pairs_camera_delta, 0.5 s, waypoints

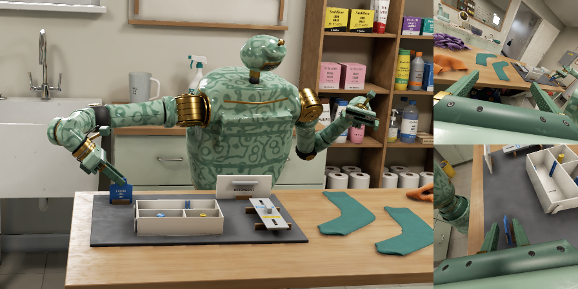R -277 101 1790, 70 65 30, 17 26 -95, 30. L 515 -78 2252, -22 31 -93, -95 -28 13, 110. Base. Camera 652, 5 -97 -26

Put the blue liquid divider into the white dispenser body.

R: position x=+2 y=+2 z=+1 rotation rx=-0.5 ry=+0.0 rz=+0.1 grip=-30 | L: position x=+0 y=+0 z=+0 | base forward=+0 left=+0 turn_left=+0.0
